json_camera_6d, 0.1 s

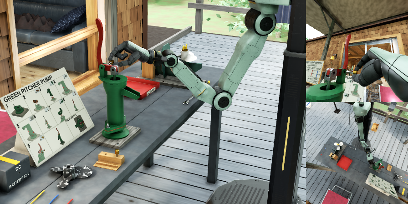R -171 -175 2143, -79 54 -30, -55 -83 -7, 2, tips 19 42 148, 21 73 150, 8 54 76, -13 52 67. Base. Camera 1761, 1 -92 -38
{"arm": {"position": [-0.171, -0.175, 2.143], "rotation": [0.286, -0.106, -0.952, -0.547, -0.834, -0.071], "gripper": 0.002, "thumb": [0.019, 0.042, 0.148], "index": [0.021, 0.073, 0.150], "middle": [0.008, 0.054, 0.076], "ring": [-0.013, 0.052, 0.067]}, "base": [0.000, 0.000, 0.000]}

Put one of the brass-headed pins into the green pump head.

{"arm": {"position": [-0.173, -0.173, 2.142], "rotation": [0.271, -0.113, -0.956, -0.543, -0.838, -0.055], "gripper": 0.000, "thumb": [0.021, 0.057, 0.143], "index": [0.023, 0.058, 0.145], "middle": [0.008, 0.054, 0.076], "ring": [-0.013, 0.052, 0.067]}, "base": [0.000, 0.000, 0.000]}
